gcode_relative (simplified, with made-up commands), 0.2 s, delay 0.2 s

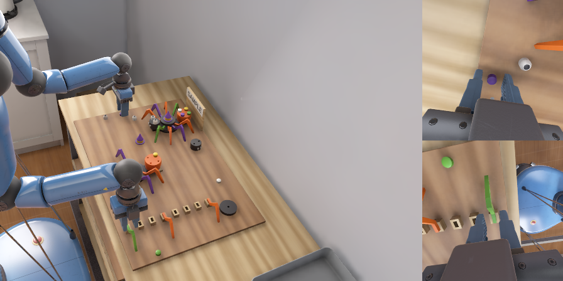R 347 -301 73, 0 0 -100, -100 0 0, 23. L 511 259 33, 0 0 -100, 4 -100 0, 32. Camera 117 -1018 1119, 40 62 -67, 88 -45 12

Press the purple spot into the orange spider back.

T1 G91 G1 X0.2 Y0.4 Z0.1
